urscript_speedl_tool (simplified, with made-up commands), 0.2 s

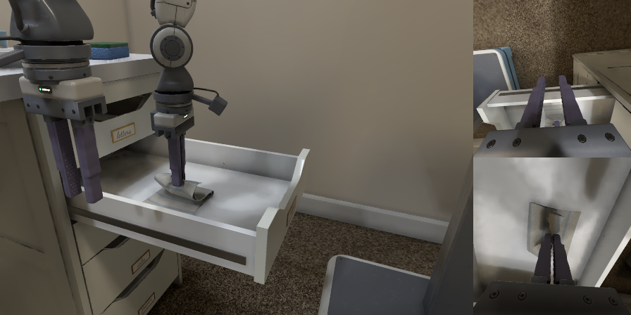R -109 269 533, -1 100 2, -28 2 -96, 4. L -190 187 337, 0 100 0, -93 0 38, 24. Camera 797, 1 39 92, 100 -2 0

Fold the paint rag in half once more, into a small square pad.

right: speedl(in_tool([0.004, -0.049, -0.054, 0.00, 0.00, 0.00]), a=5)
right: rq_move(243)
left: speedl(in_tool([-0.001, 0.000, 0.000, 0.00, 0.00, 0.00]), a=5)
left: rq_move(178)
